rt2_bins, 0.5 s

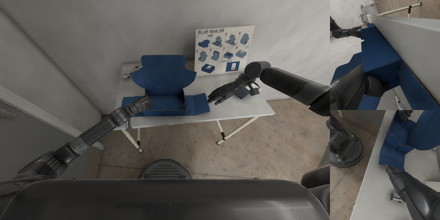R 468 -364 68, -9 -36 -93, 23 90 -37, 26, tips 56 104 75, 27 144 97, 2 146 110, -17 145 97, -40 123 85. L 508 118 49, 91 9 -41, -9 100 2, 0, tips 15 -40 124, 17 -52 125, 7 -45 62, -10 -43 56, -22 -41 51. Base. Head 0 55. Camera 82 -2 588, 54 0 -84, 0 -100 0

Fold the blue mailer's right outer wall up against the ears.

0 127 173 164 123 129 127 172 128 128 128 128 128 128 129 133 122 128 128 128 128 128 128 128 128 128 128 128 128 254 128 128 128 128 128 128 128 128 128 128 128 128 128 128 128 128 128 128 128 128
